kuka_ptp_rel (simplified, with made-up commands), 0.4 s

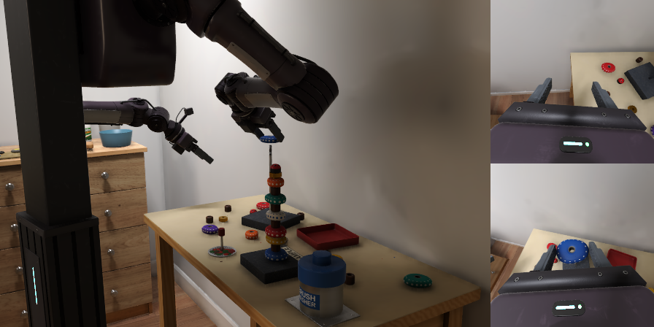R joints 38 37 -76 118 2 -77 -107, 497 -32 1024, 74 6 -67, 8 -100 0, 64. L joints -14 31 7 101 -39 -25 -149, 516 294 918, 69 -27 -67, -36 -93 0, 79. Torso joints 862. Base. Camera -467 -968 1214, 67 72 -20, 73 -68 -2

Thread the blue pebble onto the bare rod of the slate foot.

R: PTP_REL {A1 2.04, A2 0.14, A3 -3.92, A4 -1.53, A5 1.82, A6 1.30, A7 1.36}
R: GRIP(54.1)
L: PTP_REL {A1 0.08, A2 0.01, A3 -0.02, A4 -0.11, A5 -0.03, A6 0.03, A7 0.00}
